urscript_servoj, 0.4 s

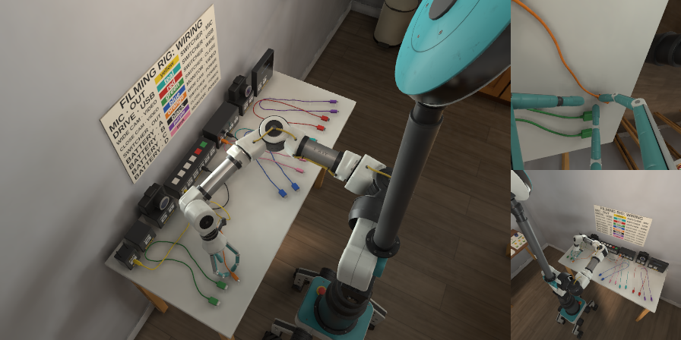R joints 103 6 -107 81 -59 75 87, 424 169 27, -35 13 -93, -87 32 38, 24, tips 0 -29 167, 11 7 200, -11 6 199. Torso joints 247. Base. Camera 146 500 1367, 25 -47 -85, -88 -47 0
servoj([1.8009, 0.1058, -1.8660, 1.4076, -1.0314, 1.3053, 1.5148])
rq_move(221)
set_thumb([0.000, -0.029, 0.167])
set_index([0.011, 0.007, 0.200])
set_middle([-0.011, 0.006, 0.199])
set_torso([0.247])
set_base([0.000, 0.000, 0.0000])

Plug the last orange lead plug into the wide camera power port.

servoj([1.7784, 0.1168, -1.8799, 1.4236, -1.0494, 1.2796, 1.5170])
set_base([0.000, 0.000, -0.0001])
